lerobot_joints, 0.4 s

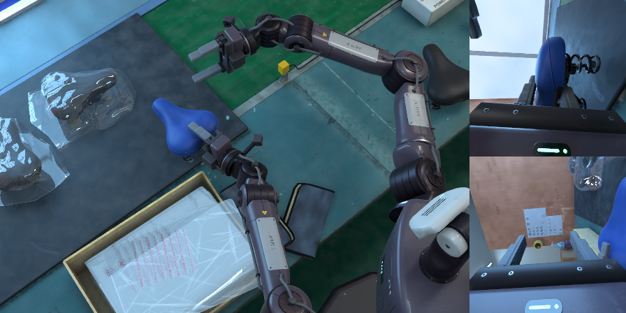R joints 125 88 -109 85 -17 42 -1, 612 -442 280, 79 62 0, 0 0 -100, 75. L joints 98 -18 -104 61 -11 -36 -156, 616 -354 121, 77 -62 -15, -11 10 -99, 37. Torso joints 472. Camera 370 446 1500, 9 -47 -88, -99 -12 -4
{"right_j1.pos": 125.3, "right_j2.pos": 88.1, "right_j3.pos": -108.9, "right_j4.pos": 84.6, "right_j5.pos": -16.7, "right_j6.pos": 41.7, "right_j7.pos": -0.8, "right_grip.pos": 68, "left_j1.pos": 97.9, "left_j2.pos": -17.6, "left_j3.pos": -103.7, "left_j4.pos": 61.1, "left_j5.pos": -10.6, "left_j6.pos": -35.6, "left_j7.pos": -156.1, "left_grip.pos": 33, "t1.pos": 472.4}

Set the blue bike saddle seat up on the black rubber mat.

{"right_j1.pos": 125.2, "right_j2.pos": 88.2, "right_j3.pos": -108.9, "right_j4.pos": 84.7, "right_j5.pos": -16.5, "right_j6.pos": 41.7, "right_j7.pos": -0.8, "right_grip.pos": 68, "left_j1.pos": 94.3, "left_j2.pos": -18.3, "left_j3.pos": -102.3, "left_j4.pos": 58.6, "left_j5.pos": -7.9, "left_j6.pos": -35.4, "left_j7.pos": -161.3, "left_grip.pos": 25, "t1.pos": 473.3}
